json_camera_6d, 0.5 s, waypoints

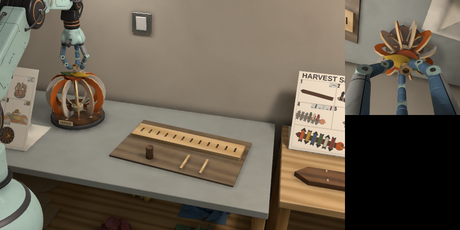R -384 -201 1665, -1 88 47, -87 -24 43, 35, tips 0 -31 146, 22 12 149, -20 9 150. Base. Camera 831, 3 -89 -45
{"arm": {"position": [-0.384, -0.201, 1.665], "rotation": [-0.495, 0.400, -0.771, -0.869, -0.242, 0.433], "gripper": 0.035, "thumb": [0.000, -0.031, 0.146], "index": [0.022, 0.012, 0.149], "middle": [-0.020, 0.009, 0.150]}, "base": [0.000, 0.000, 0.000]}

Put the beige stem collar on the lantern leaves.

{"arm": {"position": [-0.384, -0.194, 1.669], "rotation": [-0.496, 0.401, -0.770, -0.868, -0.242, 0.433], "gripper": 0.033, "thumb": [0.000, -0.031, 0.146], "index": [0.020, 0.011, 0.148], "middle": [-0.017, 0.009, 0.149]}, "base": [0.000, 0.000, 0.000]}
